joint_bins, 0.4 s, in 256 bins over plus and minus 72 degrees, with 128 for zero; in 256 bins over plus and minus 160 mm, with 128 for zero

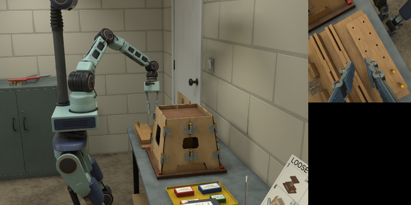R joints -69 53 -42 90 23 62 124, 432 273 166, -5 -30 -95, -98 21 -1, 28. Torso joints 407. Base. Camera 121 -1736 742, 15 96 -25, 99 -16 -2

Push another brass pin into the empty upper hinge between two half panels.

112 135 136 127 127 122 133 57 128 128 128 128
